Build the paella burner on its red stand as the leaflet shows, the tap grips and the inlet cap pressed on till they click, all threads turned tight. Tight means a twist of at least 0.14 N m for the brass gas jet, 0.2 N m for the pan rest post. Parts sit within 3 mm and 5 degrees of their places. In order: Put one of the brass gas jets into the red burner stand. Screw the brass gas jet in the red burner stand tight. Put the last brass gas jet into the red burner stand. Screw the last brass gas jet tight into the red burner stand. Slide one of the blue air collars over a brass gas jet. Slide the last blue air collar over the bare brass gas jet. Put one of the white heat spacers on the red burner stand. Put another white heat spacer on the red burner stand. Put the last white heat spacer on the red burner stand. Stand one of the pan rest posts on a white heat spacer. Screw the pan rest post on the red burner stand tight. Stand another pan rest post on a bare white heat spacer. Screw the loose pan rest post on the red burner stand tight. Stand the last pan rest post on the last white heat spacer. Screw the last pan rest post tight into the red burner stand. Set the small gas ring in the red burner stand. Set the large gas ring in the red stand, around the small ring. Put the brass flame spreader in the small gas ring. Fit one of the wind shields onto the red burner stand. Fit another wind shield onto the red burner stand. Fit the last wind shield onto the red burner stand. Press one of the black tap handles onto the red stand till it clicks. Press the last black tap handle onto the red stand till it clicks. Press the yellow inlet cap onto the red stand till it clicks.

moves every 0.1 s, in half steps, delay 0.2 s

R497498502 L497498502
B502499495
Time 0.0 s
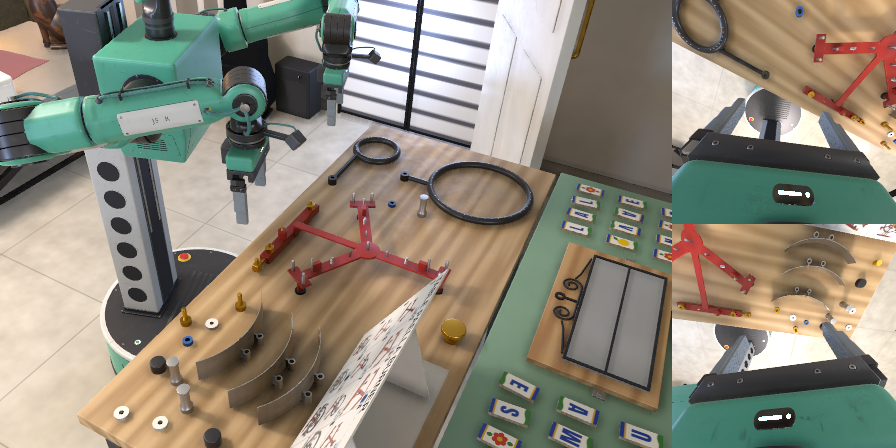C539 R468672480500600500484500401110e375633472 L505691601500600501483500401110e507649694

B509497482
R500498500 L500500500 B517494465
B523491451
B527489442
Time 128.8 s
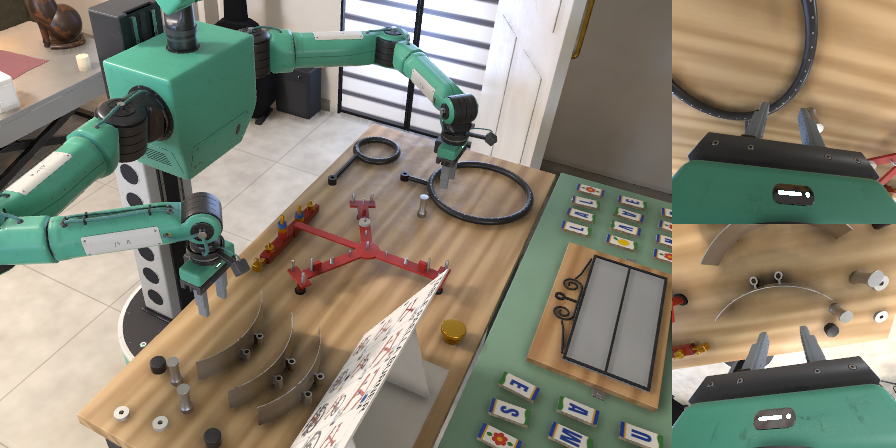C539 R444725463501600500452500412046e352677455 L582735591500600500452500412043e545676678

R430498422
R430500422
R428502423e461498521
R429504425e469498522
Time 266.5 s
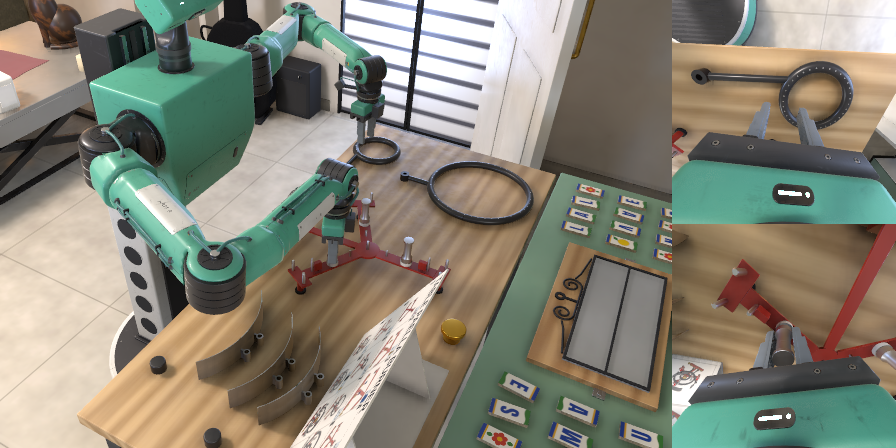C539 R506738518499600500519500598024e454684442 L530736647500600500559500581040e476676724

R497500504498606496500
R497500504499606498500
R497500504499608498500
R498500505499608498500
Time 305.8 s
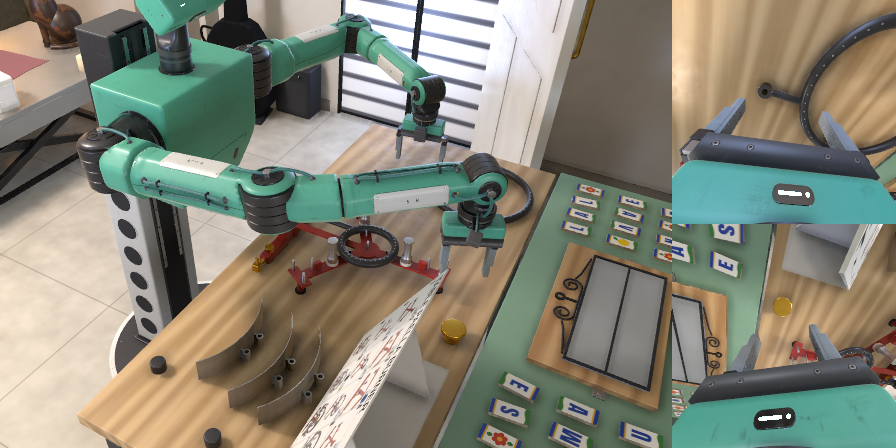C539 R570707472500600500400500505072e477662469 L567739620500600500594500467110e518676700

L500548500
L499538498
L497528499
L498518501
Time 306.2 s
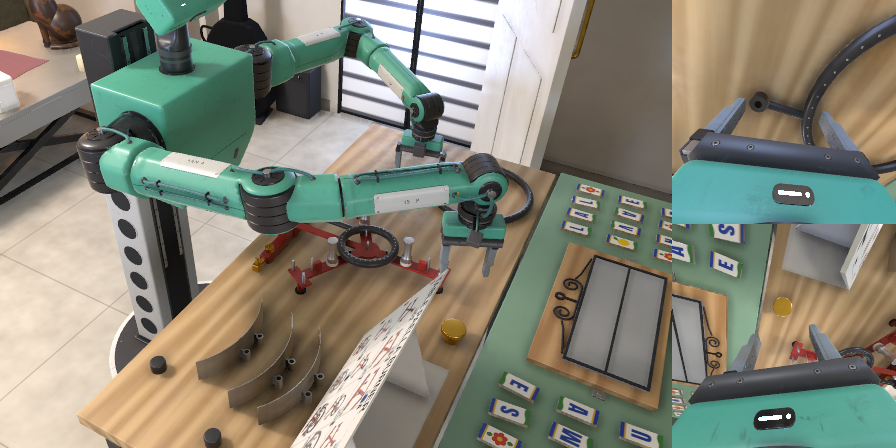C539 R570707472500600500400500505072e477662469 L567751620500600500595500467110e518678700

L498508501
hold
hold
hold
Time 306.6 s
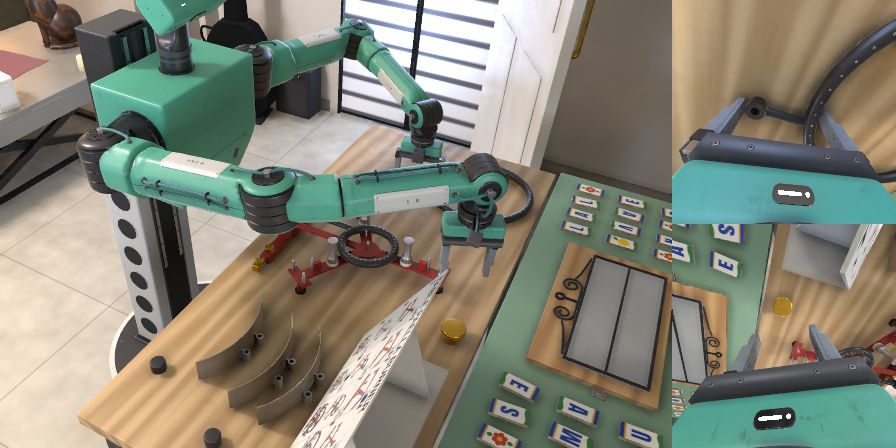C539 R570707472500600500400500505072e477662469 L567754620500600500595500467110e519679699

L497496499500500500460
L497498499500500500460
L497498499500500500460
L497498499500500500490
L497498499500500500490
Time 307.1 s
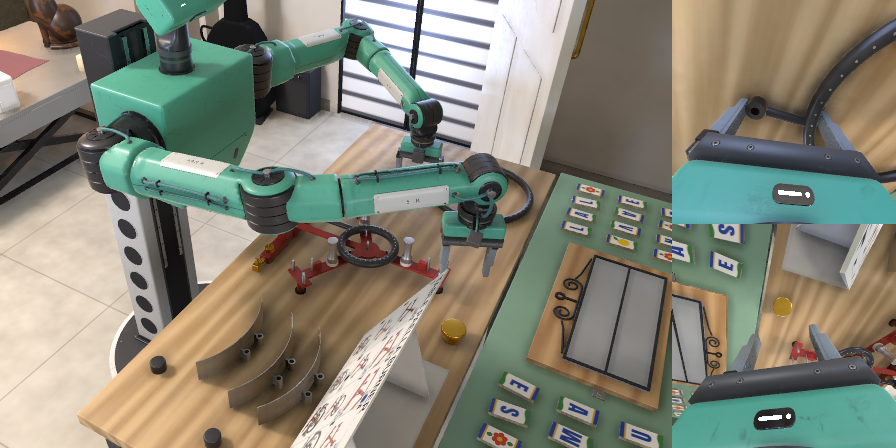C539 R570707472500600500400500505072e477662469 L567754620500600500595500468102e519679699

L497498499500500500490
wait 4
L497480499
L497462499e504486498
L499442498
L501428497
L499422498
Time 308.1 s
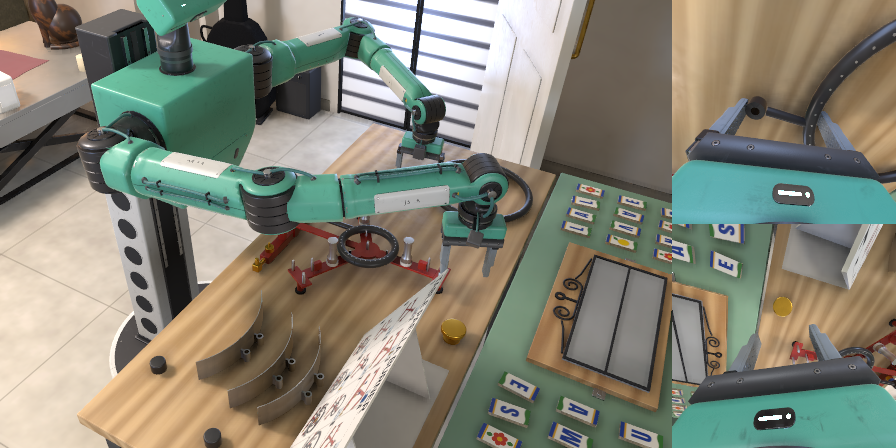C539 R570707472500600500400500505072e477662469 L567750620496600501595504468102e519678699

L499430498500500491500
L499460498
L501484497
hold
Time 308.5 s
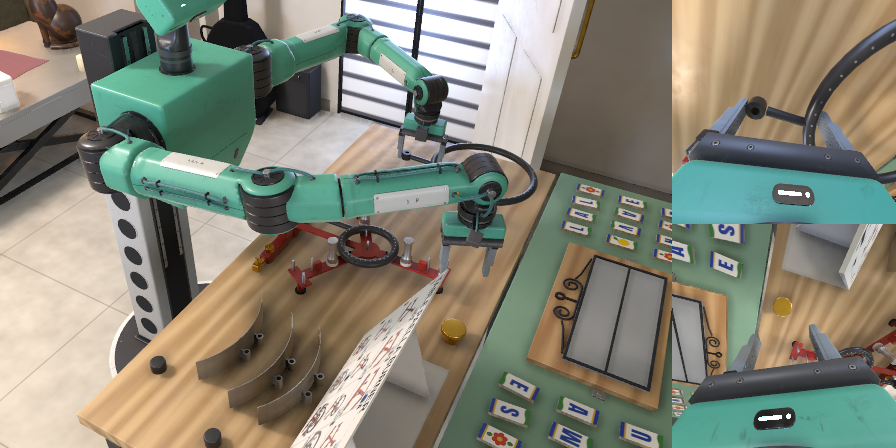C539 R570707472500600500400500505072e476662469 L567736620498600501595502468102e518675700

hold
L486478487
L469460471
L451454451
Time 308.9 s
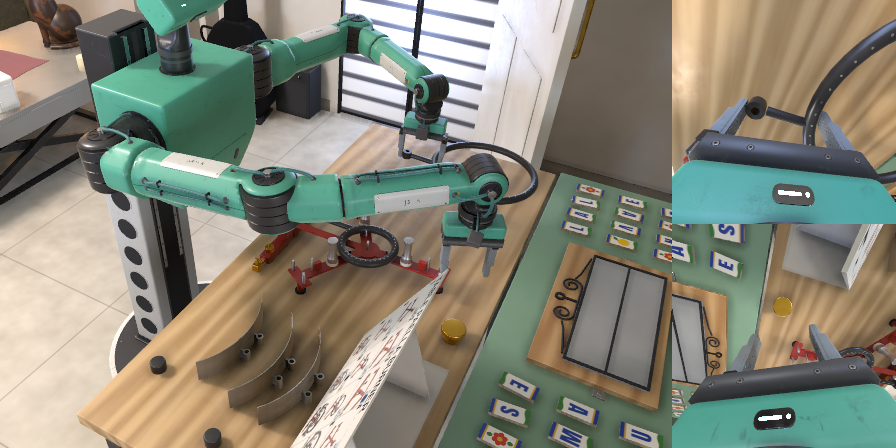C539 R570707472500600500400500505072e476662469 L567735620497600502595503468102e518675700

L435460438
L426468431
L422472426e531490465
L419474426e534484459
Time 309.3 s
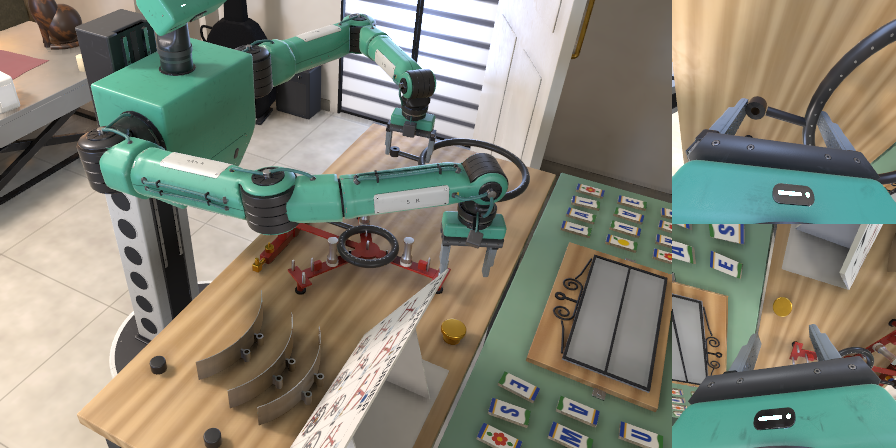C539 R570707472500600500400500505072e476662469 L555727609498600502595502469102e521674697

L419476426
L421476425
L422474426
L421474425
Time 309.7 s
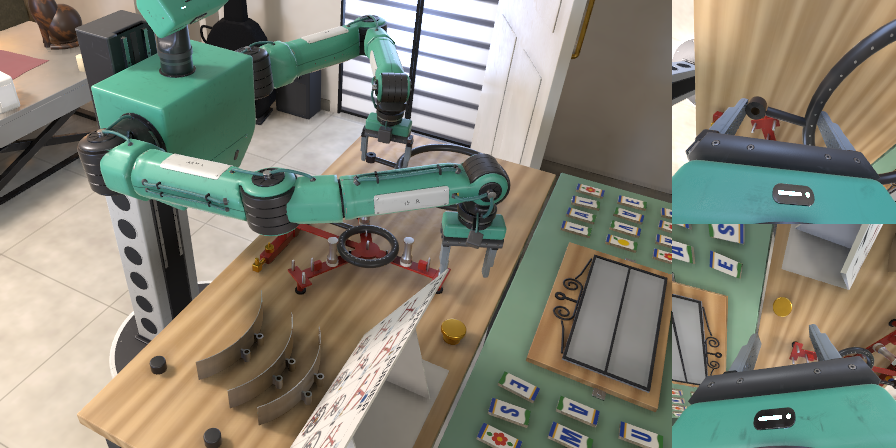C539 R570707472500600500400500505072e477663469 L537723593498600502595502469102e529671687

L421476425499502494500
L422476426e544478406
L422476426e538470398
L419476426
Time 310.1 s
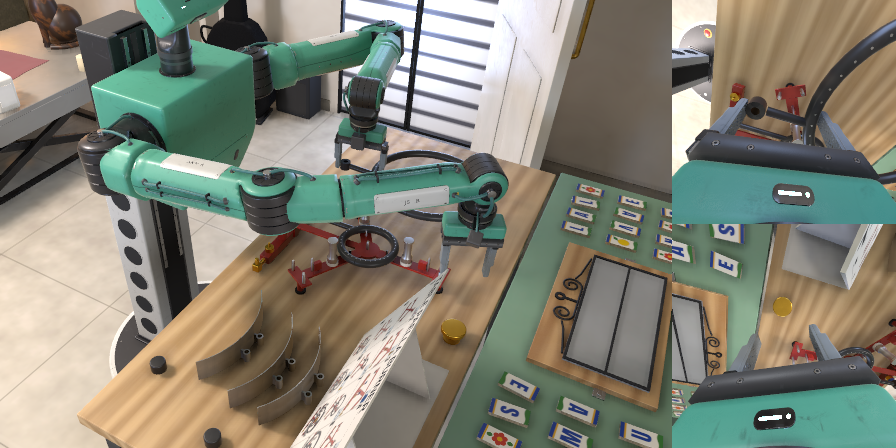C539 R570707472500600500400500505072e477662469 L517718575498600503595502469102e542667664

L419478426
L421478425
L421482425496500493500
L421494425e500478370
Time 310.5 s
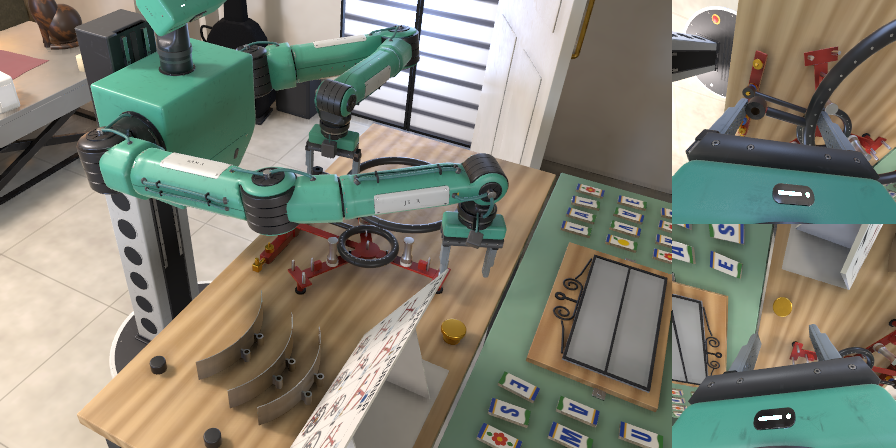C539 R570707472500600500400500505072e477662469 L502714561498600503595502469102e547662645

L424510432499502494500e493486377
L446538450e494512408
L469562471e497532445
L487560489e498528471
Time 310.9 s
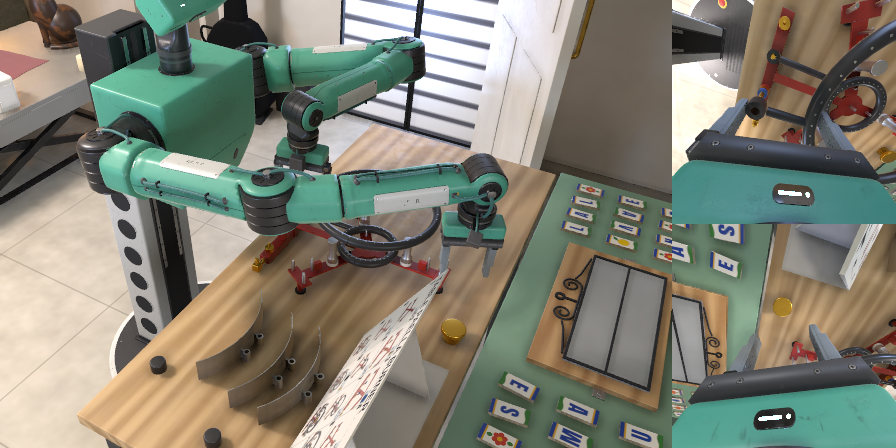C539 R569707472500600500400500505072e477662469 L485716546499600503595502469102e547659617

L497544499
L501520502
L501502502
hold
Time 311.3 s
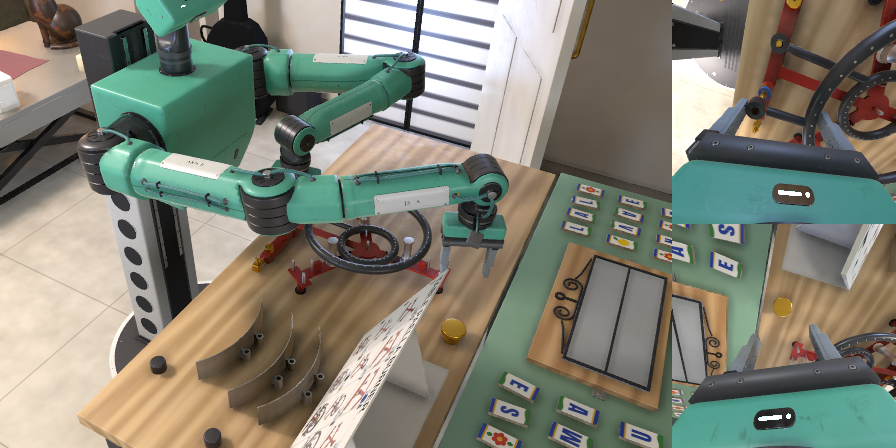C539 R570707472500600500400500505072e477662469 L482728543498600503595502469102e547666609

L501494502497500490500
hold
L500496500497500490500
hold
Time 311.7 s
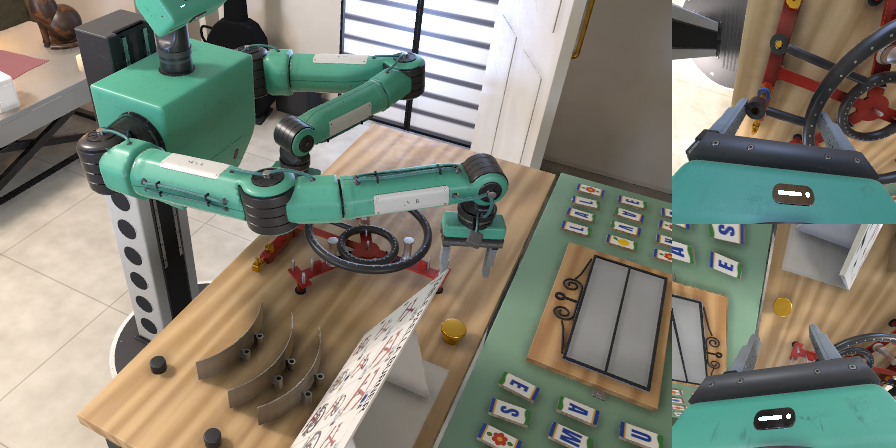C539 R570707472500600500400500505072e476662469 L482728544500600502595501469102e547666609

hold
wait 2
L501496502498500492500
hold
hold
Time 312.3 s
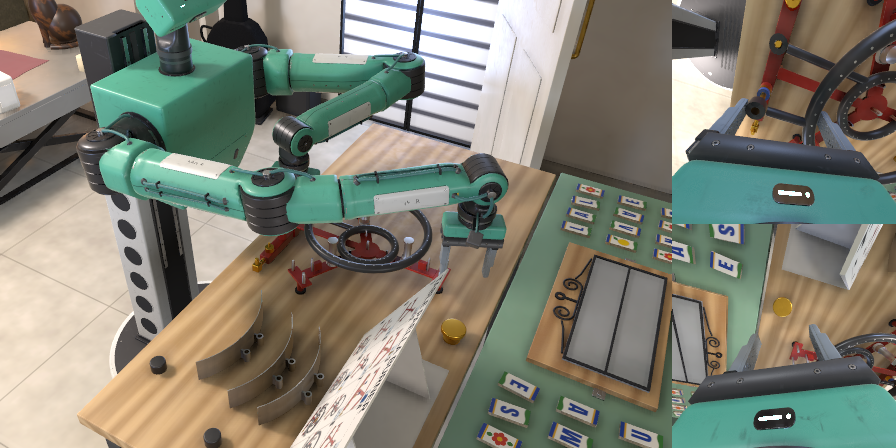C539 R570707472500600500400500505072e477662469 L482728544501600502595500469102e547666609

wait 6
L502496499
L503498501498500492500
L503500501
L500504500
L500506500
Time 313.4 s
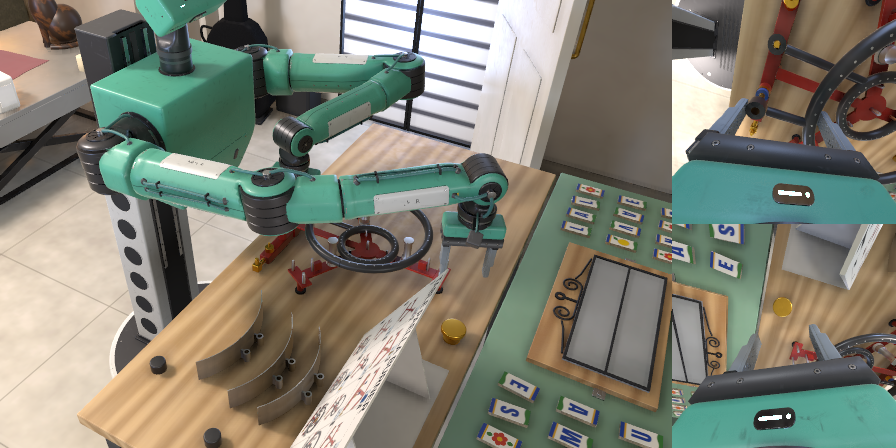C539 R570707472500600500400500505072e477662469 L483729544502600502595499469102e547666609

L500504500
L500504500
L500504500
L500504500
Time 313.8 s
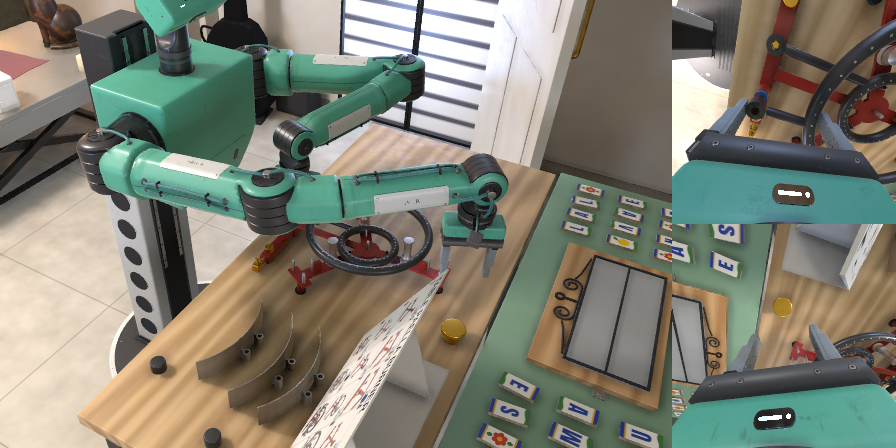C539 R570707472500600500400500505072e477662469 L483731544502600502595499469102e547667609

L500506500
L500506500
L500506500
L500504500
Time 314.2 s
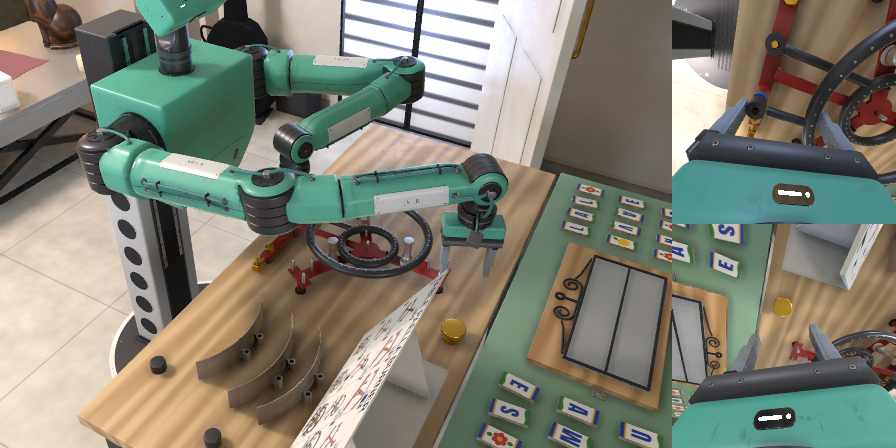C539 R570707472500600500400500505072e477662469 L483734544502600502595499469102e547669609

L500504500
L500504500498500492500
L500506500
L500504500
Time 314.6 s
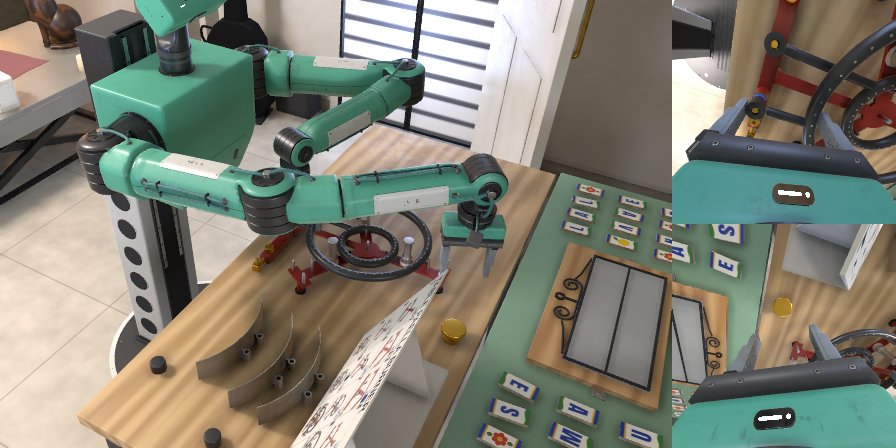C539 R570707472500600500400500505072e477662469 L483736544502600502595499469102e547670609

hold
L498496501
hold
hold
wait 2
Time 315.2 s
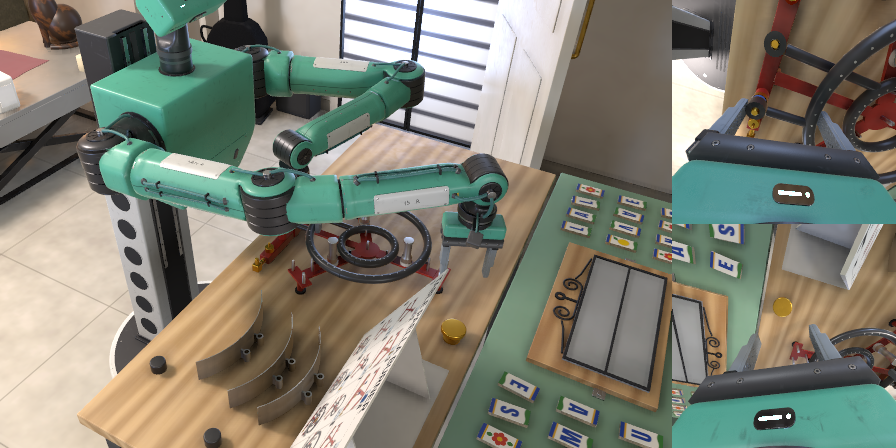C539 R570707472500600500400500505072e477662469 L483737544502600502595498469102e547671608

hold
L502498499500500500510
hold
hold
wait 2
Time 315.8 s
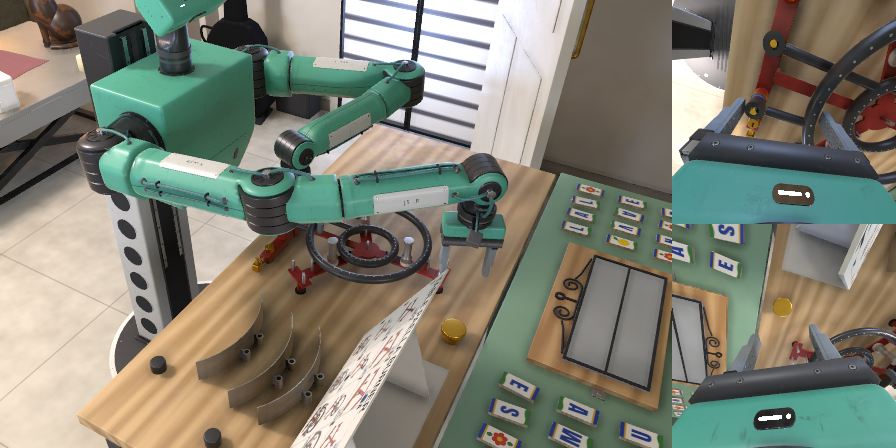C539 R569707472500600500400500505072e477662469 L483737544502600502595499469110e547671609

hold
hold
hold
L496500502
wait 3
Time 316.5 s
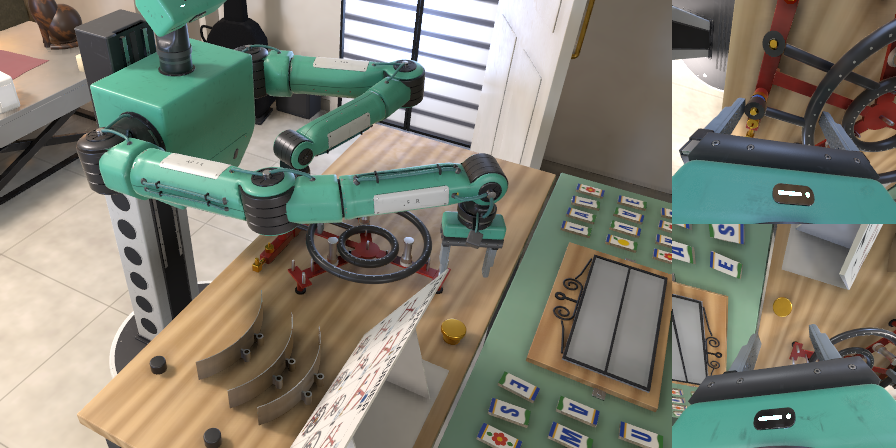C539 R569707472500600500400500505072e477662469 L483737544502600502595498469110e547671608

R496520500 L497468499
R496546500 L497436499
R496568500 L497412499
R497578499 L499400503500502500500
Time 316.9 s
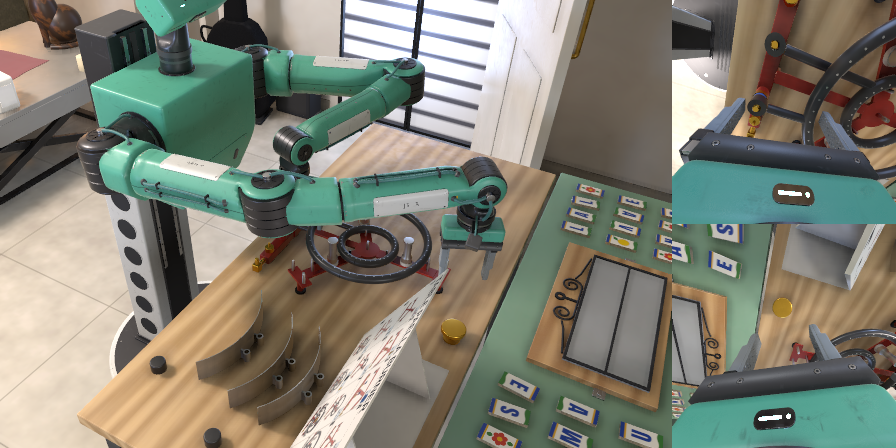C539 R569711472500600500400500505072e476663469 L483732544502600502595498469110e547669608

R496578500 L507404517500514500500
R496572502 L517416536500528500500
R498554501e507528508 L528440560500534500500
R497538504e507518510 L536464576501536502500
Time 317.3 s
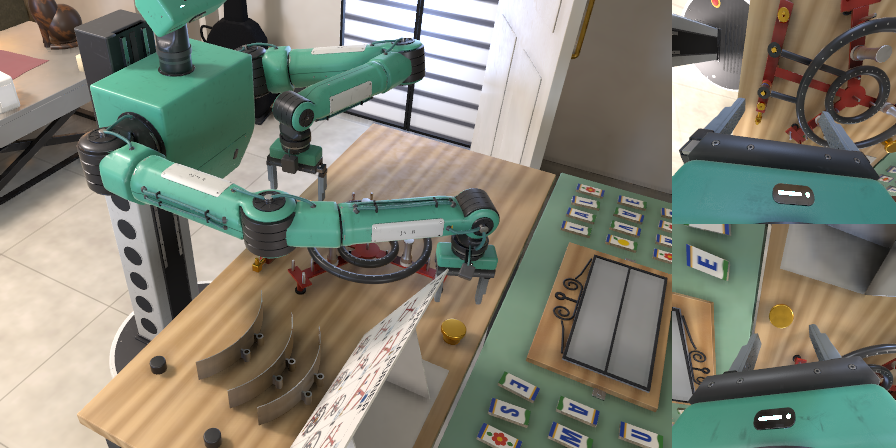C539 R569730472500600500400500505072e476675467 L485710547503600501591498458110e547656616

R497516504e507510508 L541480585501536502500
R496504502 L544490585500536500500
R497498499 L547496584500538500500
L552498579502538499500e478526623
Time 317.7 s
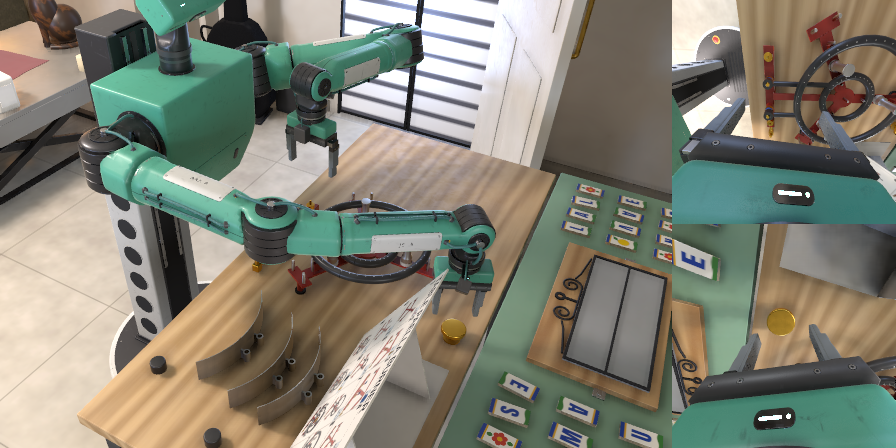C539 R569735472500600500400500505072e476677467 L493705563502600500578499438110e547657634

L556500574502536499500
L558498573503536501500
L554498575501536502500
L550500580500536500500
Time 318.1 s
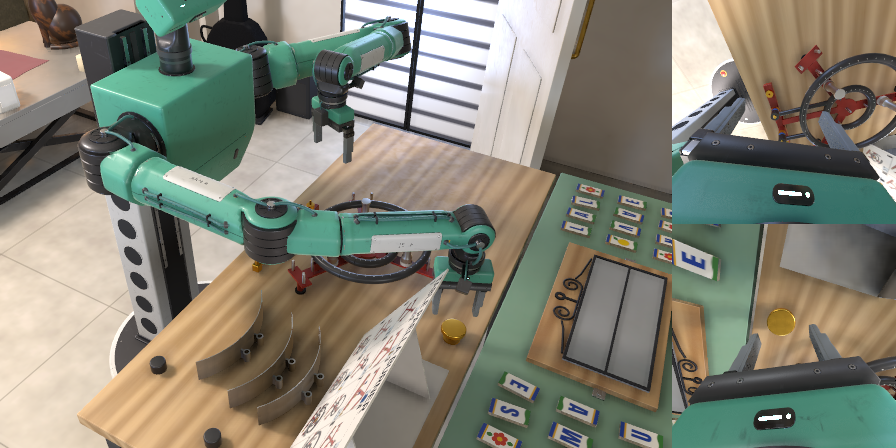C539 R569735472500600500400500505072e476677467 L507704582501600500554499416110e540665668

L543500584502538499500
L538498587502538499500
L531498588502536499500
L526498590502536499500
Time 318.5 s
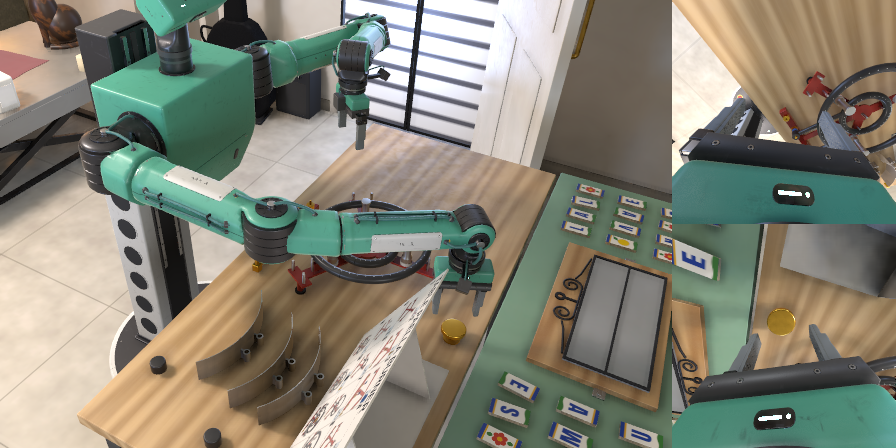C539 R569735472500600500400500505072e476677467 L517704598500600499531499405110e530670686

L522498591502538499500
L524500591500538500500
L530504586500536500500
L537508582502536499500
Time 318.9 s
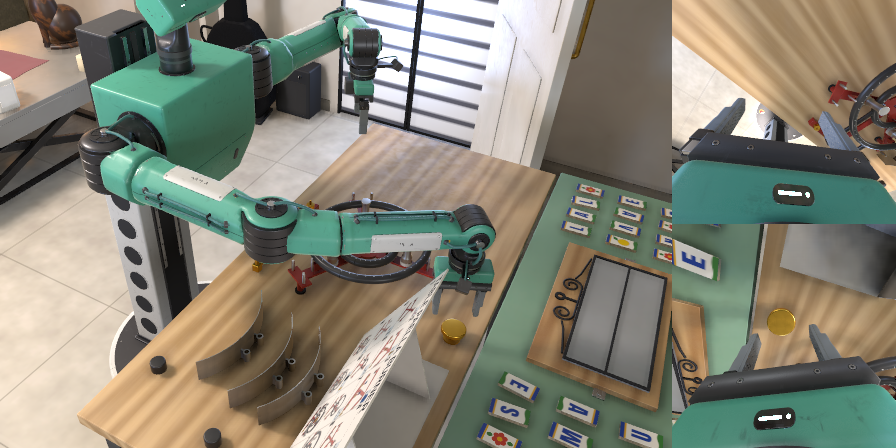C539 R569735472500600500400500505072e476677467 L524704619500600499503499400110e511673706

L539520577502536499500
L532532564502534499500
L517538541502522499500e469504514
L505536513502510499500e489504506
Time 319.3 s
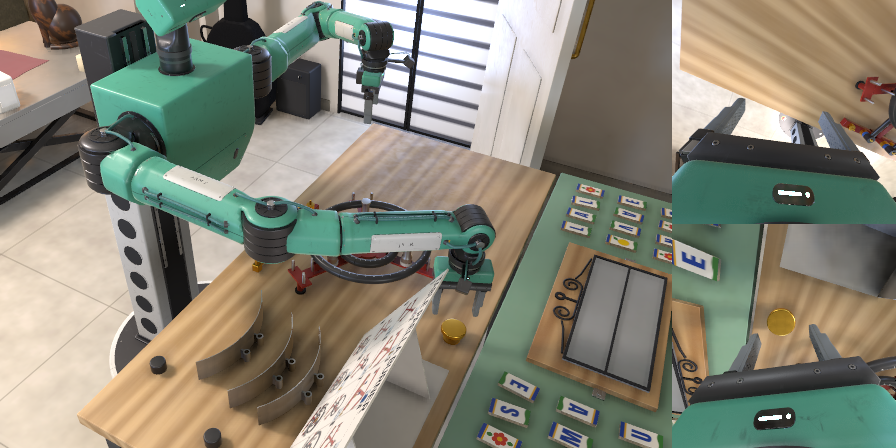C539 R569735472500600500400500505072e476677467 L533710638499600499473499404110e489673719

L500522500e501502502
Le504502500
hold
hold
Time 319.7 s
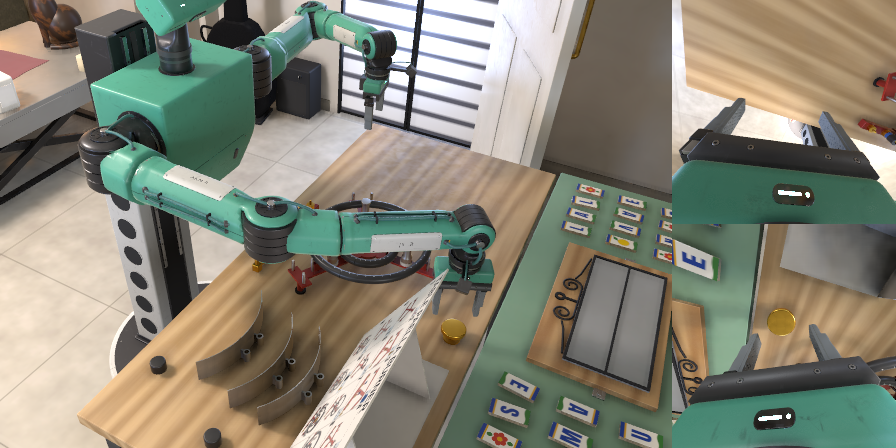C539 R569735472500600500400500505072e476677467 L534715640500600500469500405110e487674720

hold
hold
hold
L496496497
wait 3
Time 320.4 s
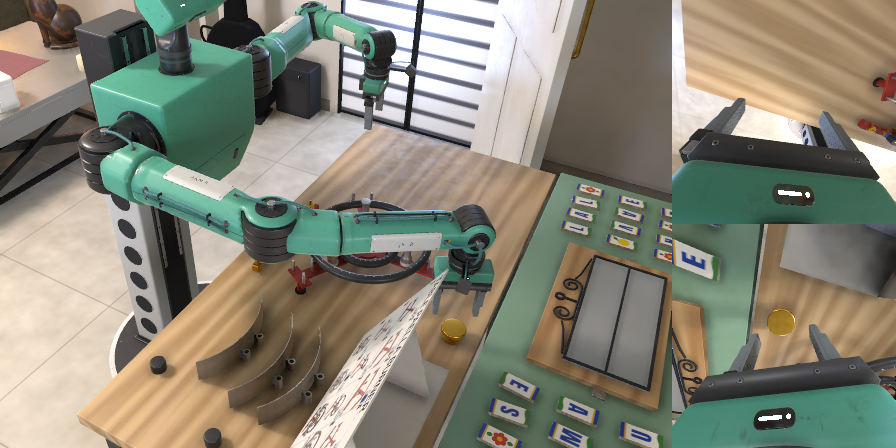C539 R569735472500600500400500505072e476677467 L534715640500600500469500405110e487674720

R500516500
R503536501
R504544503
R501542502
R498536501500500500500 L497498499
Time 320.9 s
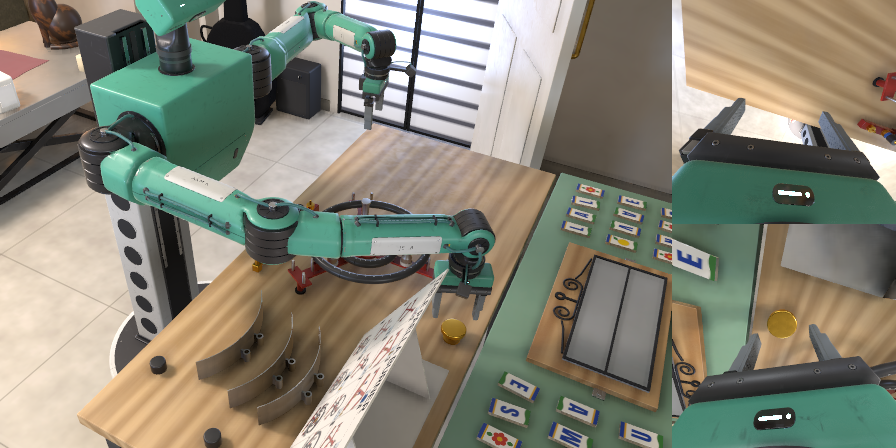C539 R570739472500600500400500505072e477679468 L534715640500600500469500405110e487674720

R497530499
R497522499
R497516499
R497506499
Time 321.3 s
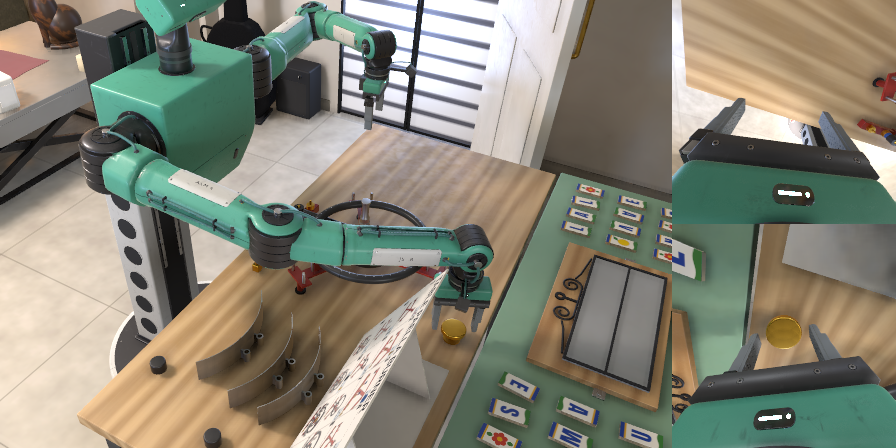C539 R571748473500600500400500506072e478684471 L534715640500600500469500405110e487674720

hold
R496498500
hold
R497498499500500500460
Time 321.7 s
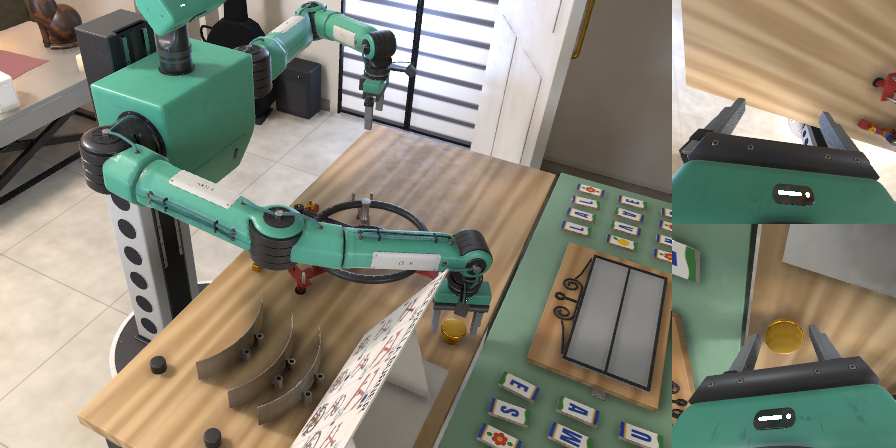C539 R571750473500600500400500506072e478685471 L534715640500600500469500405110e487674720

R497498499500500500460
R496498502500500500460
R496498500500500500490
R496498500500500500490
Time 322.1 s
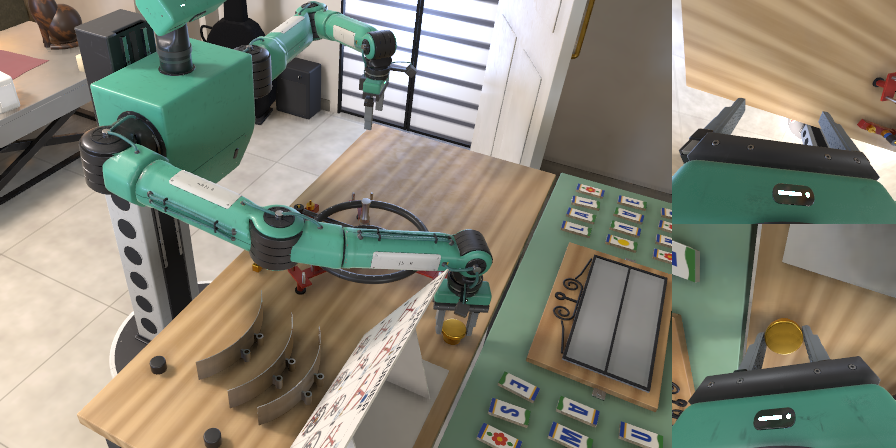C539 R571750472500600500400500506053e478685471 L534715640500600500469500405110e487674720

R497498499500500500490
hold
hold
hold
hold
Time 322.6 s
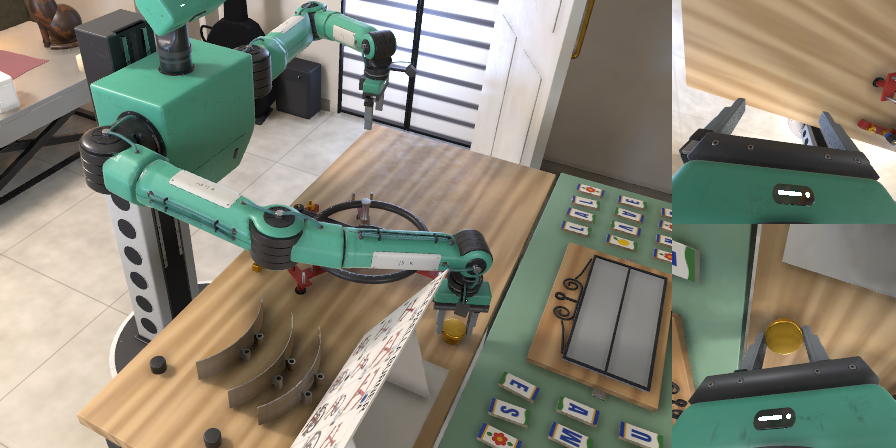C539 R571750473500600500400500506052e478685472 L534715640500600500469500405110e487674720

R496474500
R496448500
R496422500e501460497
R494408501e498450496
R485402510500498500500e497448490
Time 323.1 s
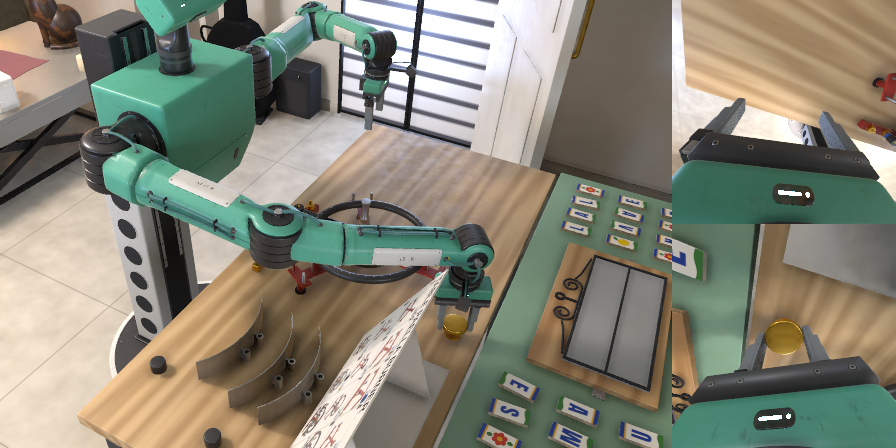C539 R571743473500600500400500505052e478680470 L534715640500600500469500405110e487674720

R476410527500494500500e487456480
R459430547502492499500e483466468
R447452565503492501500 Le504502498
R439468576501490502500
